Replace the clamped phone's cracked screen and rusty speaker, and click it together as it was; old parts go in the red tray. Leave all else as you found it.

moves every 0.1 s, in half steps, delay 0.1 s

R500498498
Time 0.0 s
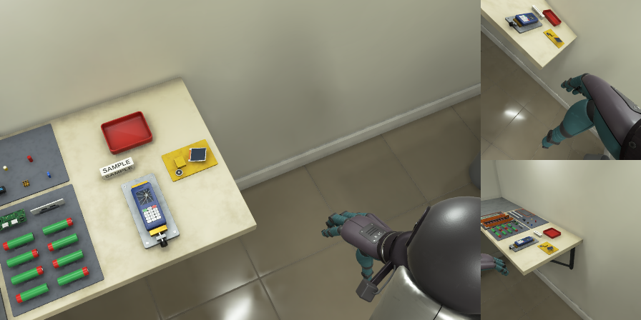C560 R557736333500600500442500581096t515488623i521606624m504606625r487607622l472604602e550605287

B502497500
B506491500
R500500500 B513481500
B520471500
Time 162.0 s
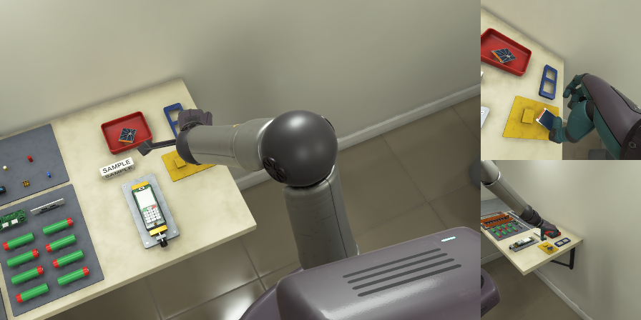C560 R479757409506599511487490599025t517519606i516575608m507544574r490540566l478539559e522641335

R528498497
hold
hold
hold
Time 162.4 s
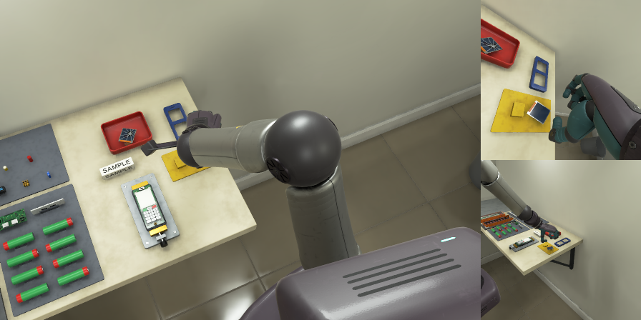C560 R483757409510599511492490599025t517519606i516575608m507544574r490540566l478539559e523641335

hold
R502518500
R502536500
R502552500
R502552500
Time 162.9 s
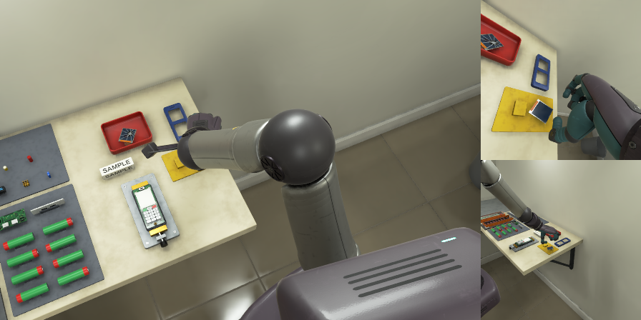C560 R483762409510599511491490599025t517519606i516575608m507544574r490540566l478539559e520643337

R502536498
R502518498
hold
hold
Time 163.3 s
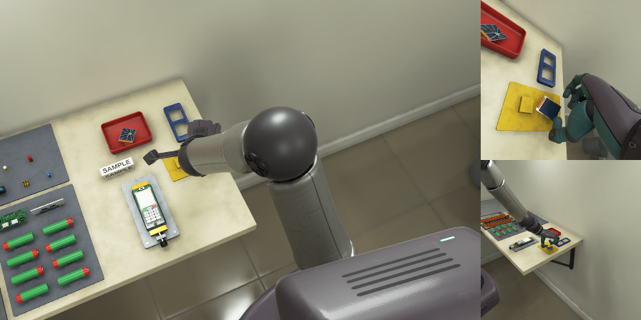C560 R482767409510599511491490599025t517519606i516575608m507544574r490540566l478539559e516645339

hold
R496502498500504502500
R490506497502510504500
R488516497502516506500
R492524496502520506500
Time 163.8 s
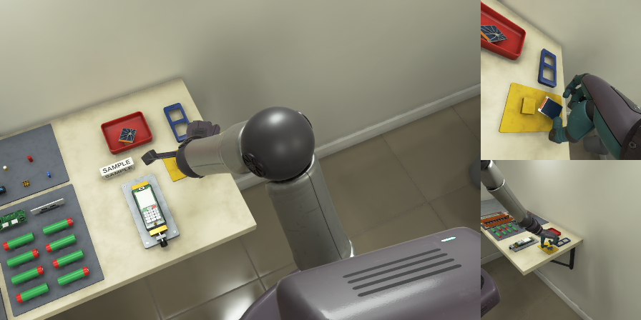C560 R481768409509599511496489599025t517519606i516575608m507544574r490540566l478539559e514646340

R498526498502516506500
R502524500
R504516500
R506510500
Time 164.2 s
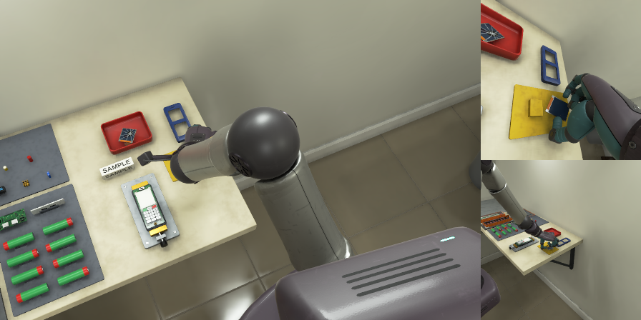C560 R480772409507599512503488599025t517519606i516575608m507544574r490540566l478539559e510649342

R504504500
hold
hold
Rt500505500i500495500
hold
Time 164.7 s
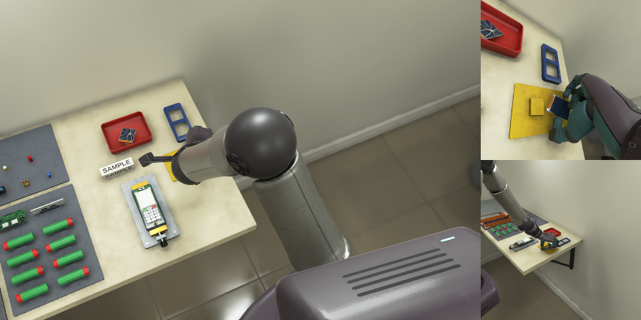C560 R481773409507599512503488599025t517519606i516575608m507544574r490540566l478539559e510649342

Ri500495500
Ri500495500
Rt500497499i500498499
Rt500500499i501497498m500499498r500500498l501501499
